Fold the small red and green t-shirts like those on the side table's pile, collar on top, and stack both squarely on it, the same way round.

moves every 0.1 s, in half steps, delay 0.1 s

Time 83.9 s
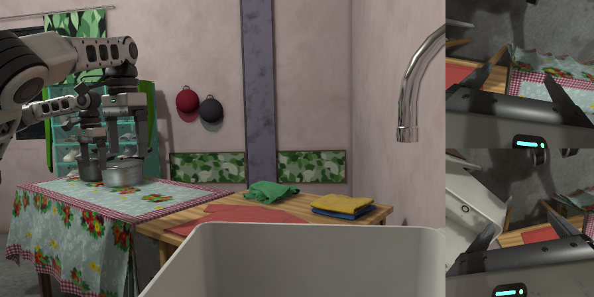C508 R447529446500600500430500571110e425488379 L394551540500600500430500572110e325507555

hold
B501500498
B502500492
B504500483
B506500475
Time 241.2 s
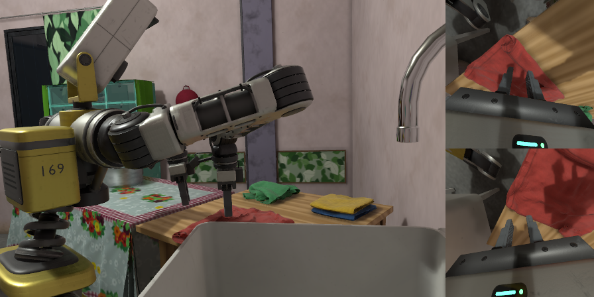C508 R501577488502600506496494600029e531499424 L469579525513599501496499600028e408535572

R530492508501470494500 L532494532501468498500
R530492508500468496500 L533494535501468498500
R532492509499468495500 L533494535500468500500
R534494508500468493500 L537496535500468500500
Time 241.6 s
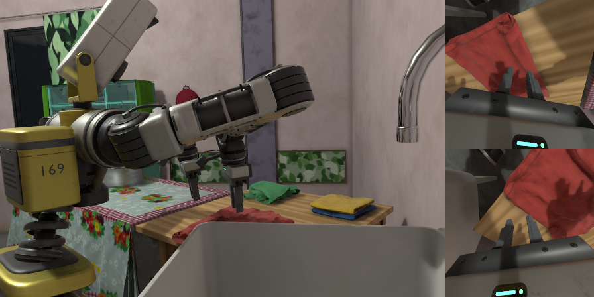C508 R508575490504600507472495596029e531499422 L477578532513599505472499596028e411534571

R536496509501468494500e499498495 L538496538501468498500
R536496509501468494500 L540496539501470498500
R536496509500468493500 L542496543501470498503
R541498510500470493500 L544498544501468498500
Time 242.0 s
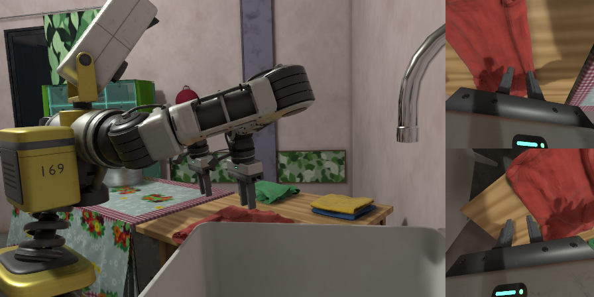C508 R517574492508599509447497585029e531499421 L486577542512599508448499585031e416533569

R541498510501470494500 L544500544499468497500
R543498509501468494500 L546500545499468497500e525486489
R541498510499470495500 L543498546501470498500e529486486
R525500505499482497500 L527498529500482500500
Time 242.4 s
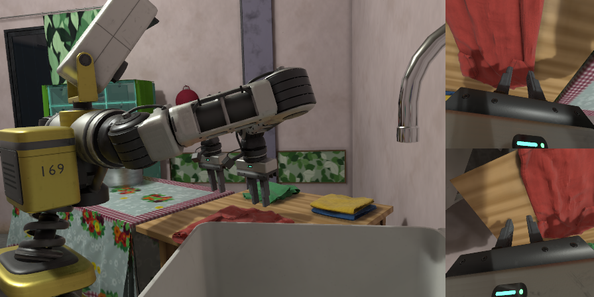C508 R525574494510599511431499573029e531500419 L495576550511599510431500572031e420531567

R508500502
R500500500501498498500
hold
hold
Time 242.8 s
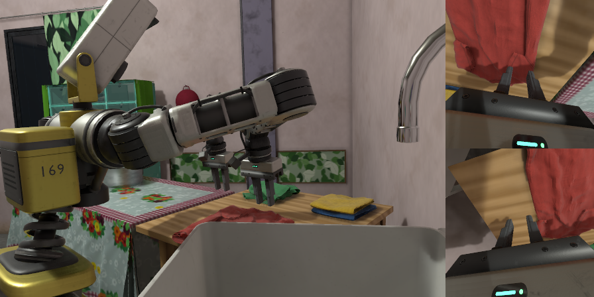C508 R527574494510599511427500568029e531501419 L497576553510599510427500569031e422531566

R506508522502500501500 L510508503501502498500
R513516545503500502503 L517516507499504497500
R516520553504500505500 L520520509498504496500
R517518551504500505500 L520518509499504495500
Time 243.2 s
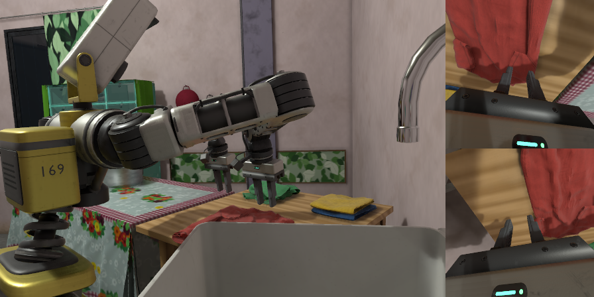C508 R529576500509599513427498568032e531502423 L499579554512599510428501570031e423531565

R515518550505500503500e498506543 L520516509499504495500
R515520550503500502500 L520518509499504495500
R517520551503500502500 L520518509499506495500
R517520551505500503500 L520518509498506496500
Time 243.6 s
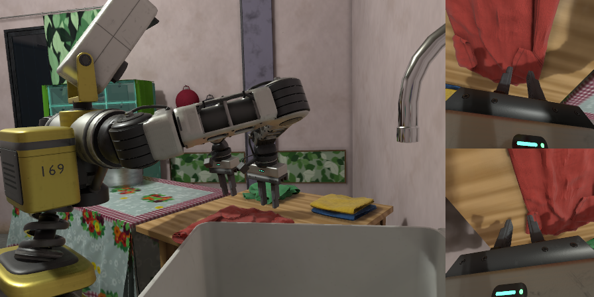C508 R532580511506599515427494568032e531504433 L504582556516598508431505572031e424533564

R517518551505500503500 L520518509498504496500
R515518550505500503500 L520518509499504495500
R514520552505500503500 L520516509499504495500
R516520553505500503500 L520516509498504496500
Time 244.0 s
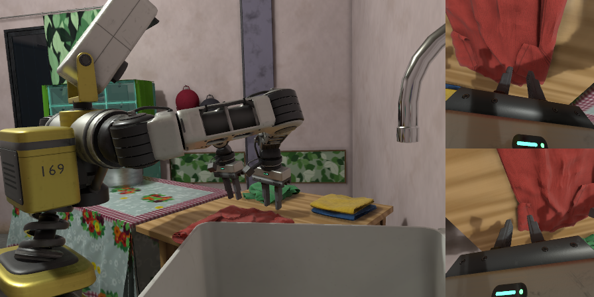C508 R536585522504598519427490568032e530509442 L508586558519598506434508574031e426535562

R517518551505500503500 L520518509498504496500
R516518548505500503500 L520518509499504495500
R515518550 L520518509499504495500
R516518548503500502500 L518516508499504495500
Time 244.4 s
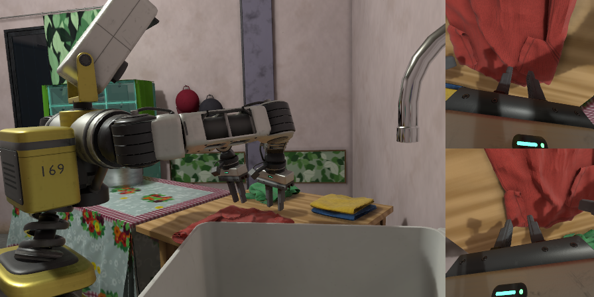C508 R540589535501598522428486568032e527516454 L513591560523597503437512576031e429537560

R510512531 L510510506
L503502502
hold
L500500500
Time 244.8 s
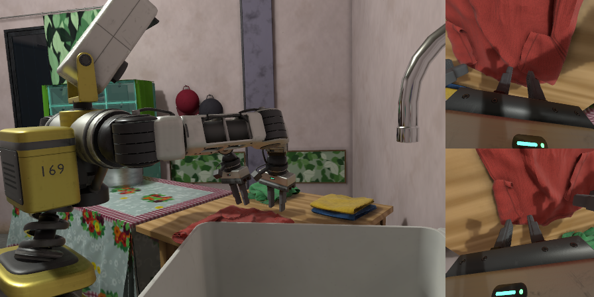C508 R541591539500597523428484567032e525519458 L515592561524597503438513577031e429538559

L500502500
R501510498 L498510499
R503522499 L497520498
R504526498 L494524499
R503524499 L496522500
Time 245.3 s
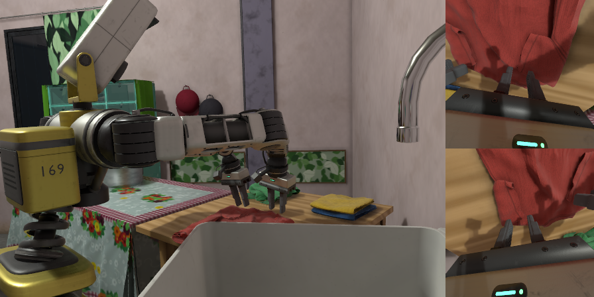C508 R541593539501597523428484567032e525520458 L514594561524597503438513577031e429539559

R501522498 L497520498
R500520500 L498520499
R500516500 L498516499
R500516500 L500512500
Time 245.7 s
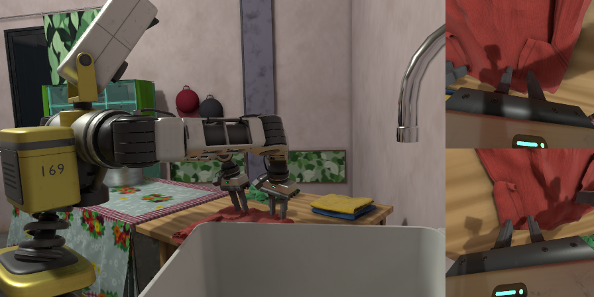C508 R542598538501597523428484567032e524523459 L514599560524597503438513577031e428542559

R500514500 L500510500
R500512500 L500510500
hold
hold
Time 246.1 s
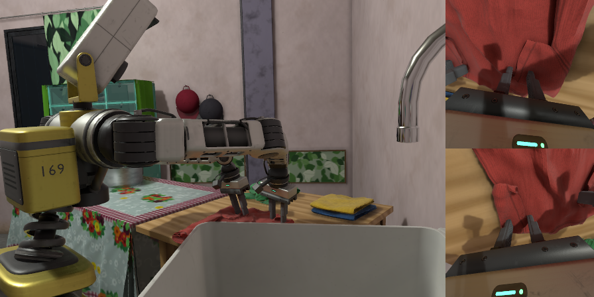C508 R542601538501597523428484567031e524525459 L513601560524597503438513577031e428543558

hold
R499502502 L501500498
R498502503500500500495 L502500497500500500494
R495500504 L504502498
R495500504500500500494 L504502498500500500493
